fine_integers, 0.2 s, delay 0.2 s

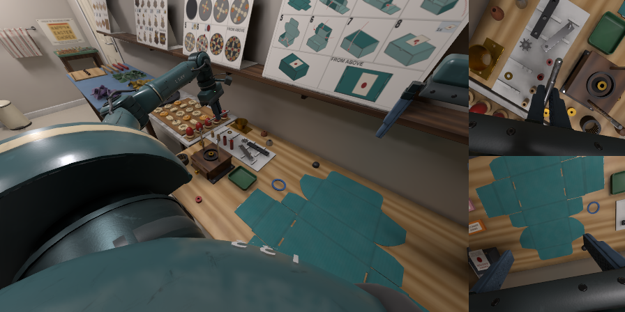R 455 -37 364, 0 0 -100, 0 100 0, 110. L 480 523 186, 16 -21 -96, -94 -32 -8, 9. Base. Head 44 44. Camera 89 57 533, 52 49 -70, 69 -72 0
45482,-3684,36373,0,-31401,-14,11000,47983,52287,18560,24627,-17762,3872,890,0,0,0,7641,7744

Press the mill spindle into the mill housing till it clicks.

45465,-3692,36382,1,-31408,-9,11000,45578,49856,22979,23992,-14777,7248,0,-1,0,0,7641,7744
